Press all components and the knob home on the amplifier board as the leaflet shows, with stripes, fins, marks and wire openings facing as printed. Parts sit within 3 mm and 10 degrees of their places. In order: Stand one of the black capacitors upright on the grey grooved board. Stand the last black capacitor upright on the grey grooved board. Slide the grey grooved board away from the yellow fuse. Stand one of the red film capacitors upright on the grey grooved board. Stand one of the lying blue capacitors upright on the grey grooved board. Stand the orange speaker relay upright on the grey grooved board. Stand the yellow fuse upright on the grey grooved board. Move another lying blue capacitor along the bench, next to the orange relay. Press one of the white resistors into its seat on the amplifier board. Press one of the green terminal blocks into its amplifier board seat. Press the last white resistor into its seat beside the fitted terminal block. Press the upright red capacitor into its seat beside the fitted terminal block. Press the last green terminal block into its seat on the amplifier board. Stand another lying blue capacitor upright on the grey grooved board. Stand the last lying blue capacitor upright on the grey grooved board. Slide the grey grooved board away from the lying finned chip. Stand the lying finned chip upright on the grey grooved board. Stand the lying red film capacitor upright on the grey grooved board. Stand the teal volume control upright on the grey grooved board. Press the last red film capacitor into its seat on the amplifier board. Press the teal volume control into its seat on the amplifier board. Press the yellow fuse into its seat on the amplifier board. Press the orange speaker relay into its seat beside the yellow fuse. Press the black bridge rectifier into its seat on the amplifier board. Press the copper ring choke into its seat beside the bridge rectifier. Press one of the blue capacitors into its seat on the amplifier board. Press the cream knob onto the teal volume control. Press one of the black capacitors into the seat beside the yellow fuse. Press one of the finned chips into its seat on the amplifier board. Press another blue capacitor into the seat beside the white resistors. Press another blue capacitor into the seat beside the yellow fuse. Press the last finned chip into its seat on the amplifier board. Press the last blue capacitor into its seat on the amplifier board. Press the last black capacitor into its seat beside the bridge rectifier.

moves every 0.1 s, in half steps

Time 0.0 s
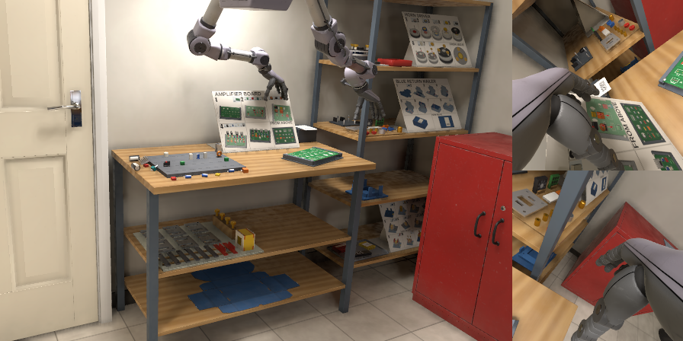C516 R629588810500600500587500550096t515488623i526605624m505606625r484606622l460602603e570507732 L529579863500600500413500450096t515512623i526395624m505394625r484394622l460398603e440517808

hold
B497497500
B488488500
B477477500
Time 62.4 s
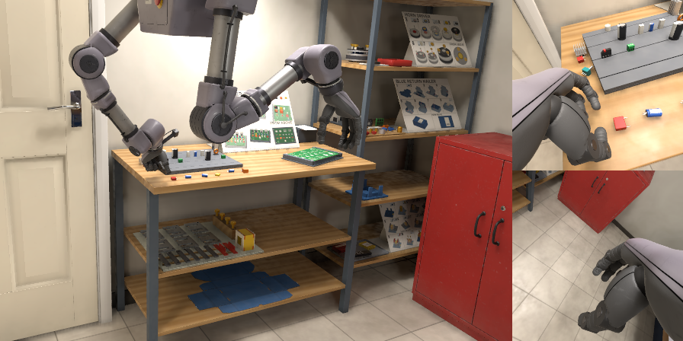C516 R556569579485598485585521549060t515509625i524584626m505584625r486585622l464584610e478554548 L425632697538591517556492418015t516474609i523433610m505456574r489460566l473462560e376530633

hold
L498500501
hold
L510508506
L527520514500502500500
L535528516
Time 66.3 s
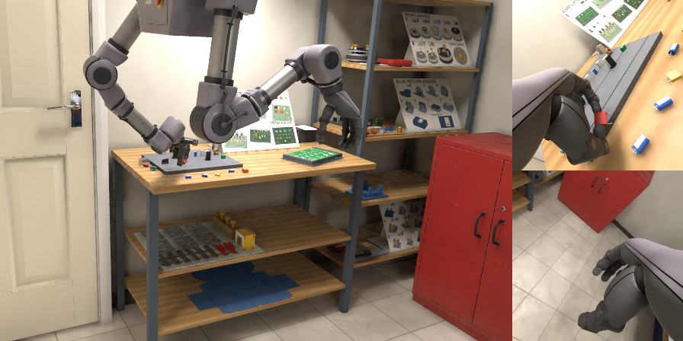C516 R556569579485598485585521549060t515509625i524584626m505584625r486585622l464584610e478554548 L438626718493595530485529405007t515470608i522440610m505456568r488459560l473461554e383539643

L527478561531552563500i500504498
L528472563533548567500
L529468564534546568500
L529468560532542565500
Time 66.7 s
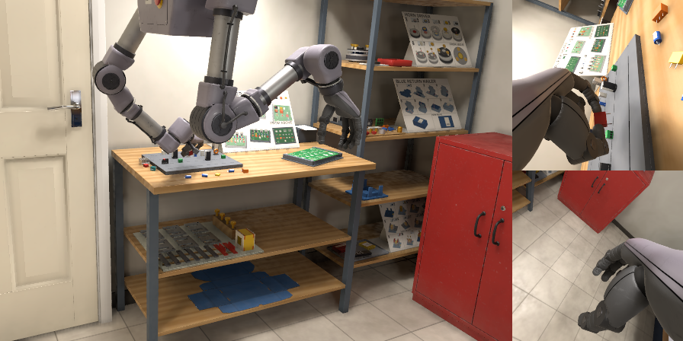C516 R556569579485598485585521549060t515509625i524584626m505584625r486585622l464584610e478554548 L443619732466574557440530426006t515470608i522440609m505456567r488459560l473461554e388543651

L525470553529534557500
L520482542524526548500
L516502530519518535500
L510518520512512521500t501498500i500503499
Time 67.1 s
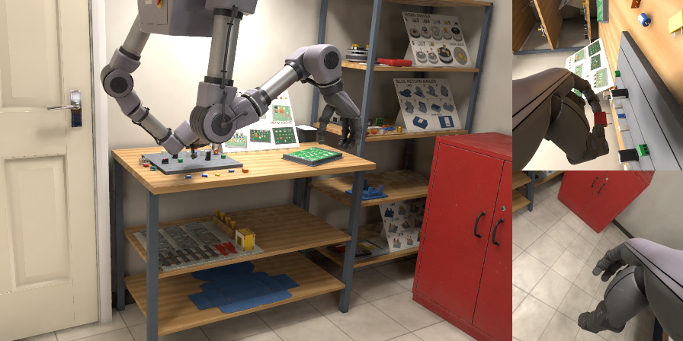C516 R556569579485598485585521549060t515509625i524584626m505584625r486585622l464584610e478554548 L446616741457551574421518441006t515470608i522440609m505456567r488459560l473461554e392545657

L503526510506506510500
L501522502t501497499m500500501
Lr500500501
hold
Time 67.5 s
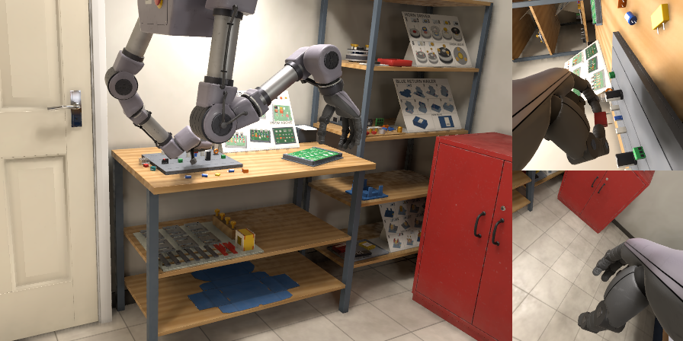C516 R556569579485598485585521549060t515509625i524584626m505584625r486585622l464584610e478554548 L447619741456549576420516443007t515470608i522440610m505456568r488459560l473461554e395547658

hold
L499520503497496490500
L500538504497494483500
L502544503497496488500
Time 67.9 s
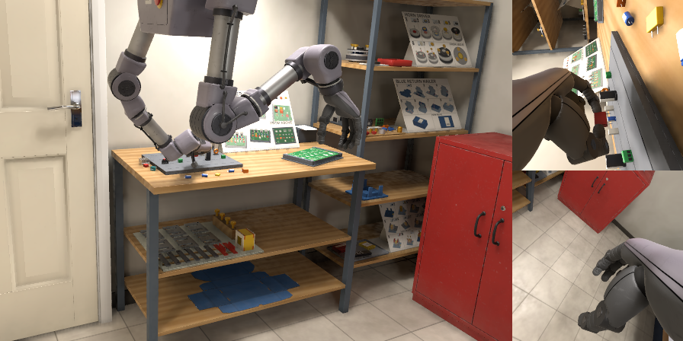C516 R556569579485598485585521549060t515509625i524584626m505584625r486585622l464584610e478554548 L447623742458552574422521441007t515470608i522440610m505456568r488459560l473461554e397548660

L501540502
L500530500499500498500
L500520500
L500514500
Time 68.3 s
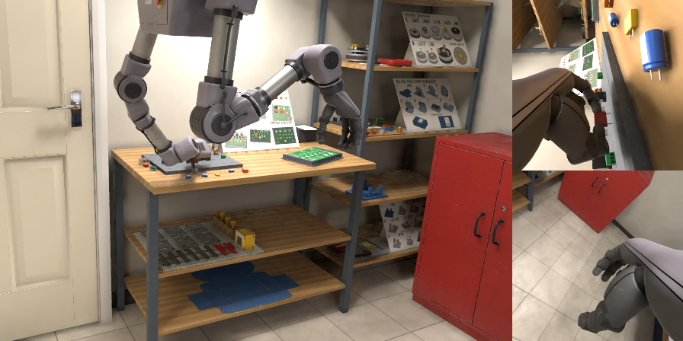C516 R556569579485598485585521549060t515509625i524584626m505584625r486585622l464584610e478554548 L447630742459554574423522440007t515470608i522440610m505456568r488459560l473461554e402550661

L500508500
L500504500
L500504500
hold
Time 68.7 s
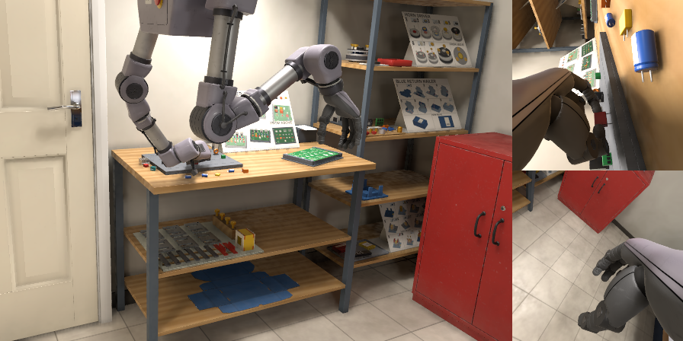C516 R556569579485598485585521549060t515509625i524584626m505584625r486585622l464584610e478554548 L447631742459554574423522440007t515470608i522440610m505456568r488459560l473461554e403550662

L500502500
hold
L500502500
L500502500
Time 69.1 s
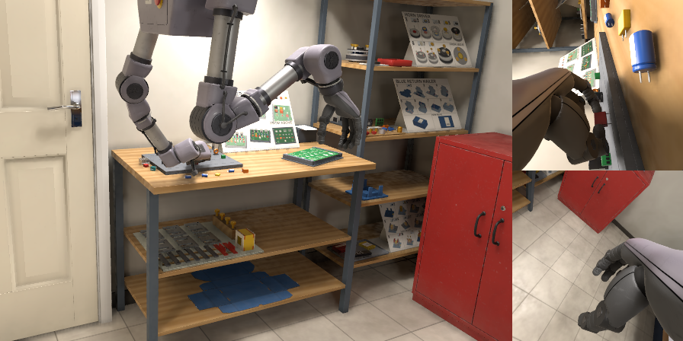C516 R556569579485598485585521549060t515509625i524584626m505584625r486585622l464584610e478554548 L447632742459554573423522440007t515470608i522440610m505456568r488459560l473461554e403550662

hold
hold
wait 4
L499500498
hold
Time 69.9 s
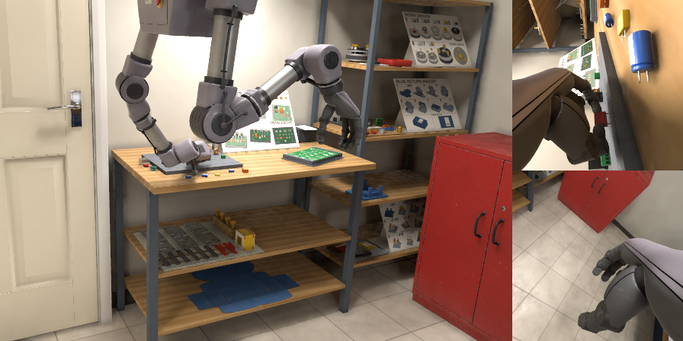C516 R556569579485598485585521549060t515509625i524584626m505584625r486585622l464584610e478554548 L447632742459554573423522440007t515470608i522440610m505456568r488459560l473461554e403550662

hold
hold
L500502500
L500506500
L500506500
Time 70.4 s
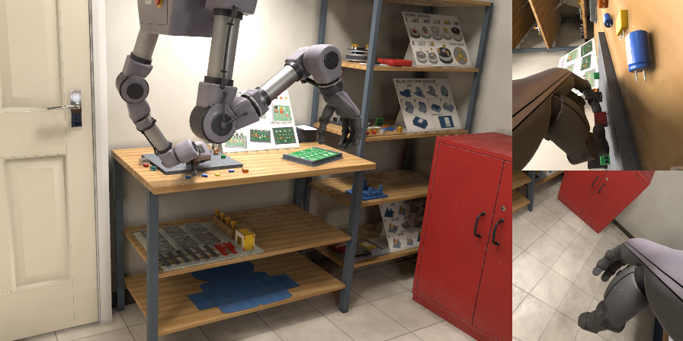C516 R556569579485598485585521549060t515509625i524584626m505584625r486585622l464584610e478554548 L447632742459554573423522440007t515470608i522440610m505456568r488459560l473461554e403550662

L502504499
L500502500
L500502500t501498500i500502499
Lt500499500i500501500
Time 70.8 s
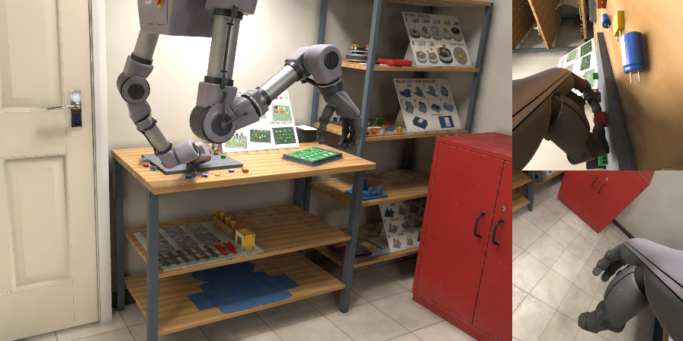C516 R556569579485598485585521549060t515509625i524584626m505584625r486585622l464584610e478554548 L447633742459554573423522440007t515470608i522440610m505456568r488459560l473461554e404550662

Lt500501500i500499500
hold
Lt500501500i500499500
Lt500501500i500499500
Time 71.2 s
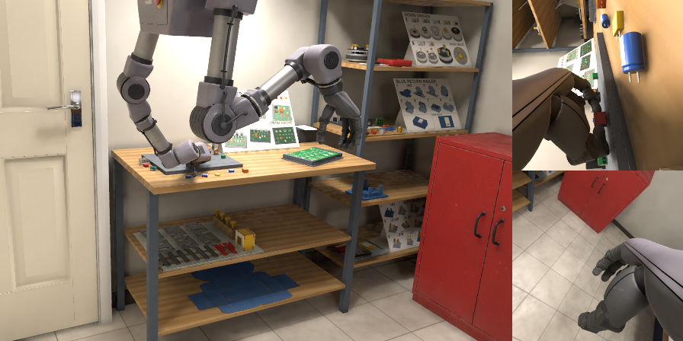C516 R556569579485598485585521549060t515509625i524584626m505584625r486585622l464584610e478554548 L447633742459554573423522440009t515471608i522439610m505456568r488459560l473461554e404550662

Lt500504500i500497500
Lt501506500i501493500m500500502r500501502l500500502
Lt500504500m500500504r500501503l500501503
Lt500501500m500500505r500501504l500501504
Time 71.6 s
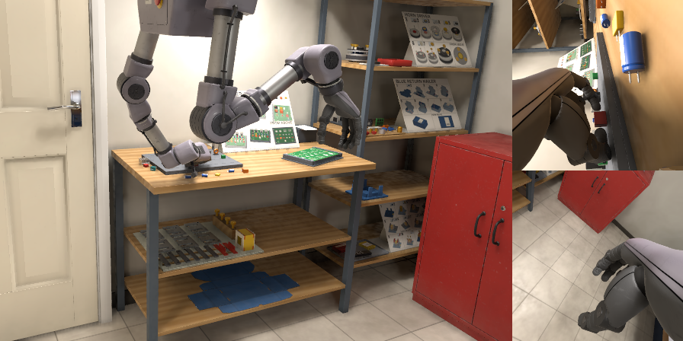C516 R556569579485598485585521549060t515509625i524584626m505584625r486585622l464584610e478554548 L447633742459554573423522440017t516476608i523433610m505456570r489460562l473462556e404550662

Lr500500503
Lm500500502r500500502l500500502
Lm500500501
Lm500500501r500500501
hold
L500498500
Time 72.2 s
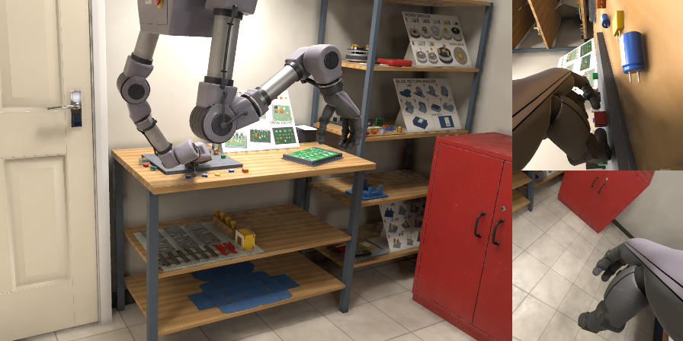C516 R556569579485598485585521549060t515509625i524584626m505584625r486585622l464584610e478554548 L447633742459554573423522440017t515476608i523432610m505456574r489460566l473462559e404550662

L502484496
L502466492t500498500i500502500
L502446485t500499500i500501499
L504432484t501497499i500503498m500500498r500500499l500500499
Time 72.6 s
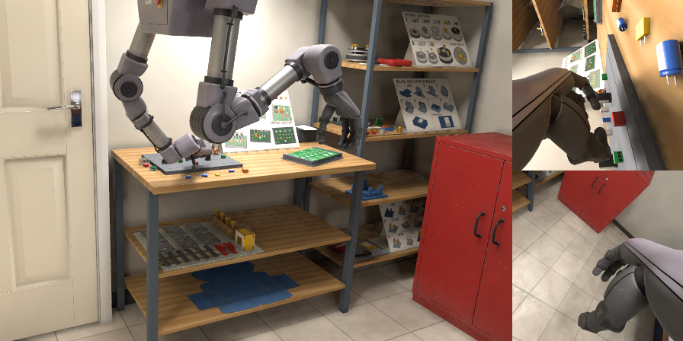C516 R556569579485598485585521549060t515509625i524584626m505584625r486585622l464584610e478554548 L447625740459554573423522440015t515474608i523433609m505456574r489460566l473462559e399549659

L503438489t500500501i500502500m500500501r500501500l500500501
L501444497501500502500t500501500i500500501m500500501l500500501
L496442505500498504500t500498500i500502500m500500499r500500499l500500499
L491436512501494509500t500499500i500501500m500501500r500499500l500501500
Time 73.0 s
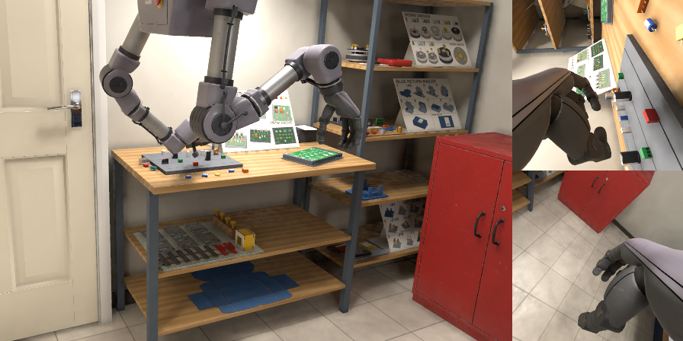C516 R556569579485598485585521549060t515509625i524584626m505584625r486585622l464584610e478554548 L447612739457554573423520440013t516473608i523435609m505456573r489460565l473462559e392545656

L483450522500488519500m500500501l500501500
L473470530496484528500t500497499i500503499m500500499r500500499l500500499
L467490531489480537500t499500500i500501500m500499500r500500501l500499500
L462500530483478545500t500498499i500502499m500500499r500500499l500499499
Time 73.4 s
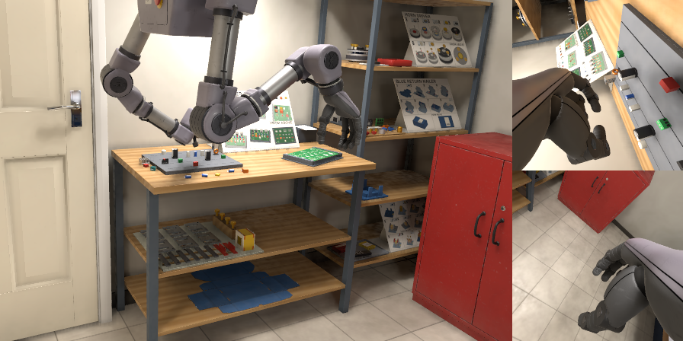C516 R556569579485598485585521549060t515509625i524584626m505584625r486585622l464584610e478554548 L440606745438547563428500430010t515472608i522437609m505456573r489460565l473462559e392545658

L460510524471478552500t500500501i500498501m500500501r500500501l500500501
L460518515458480558500
L466526502443486560500
L475530489432492557500
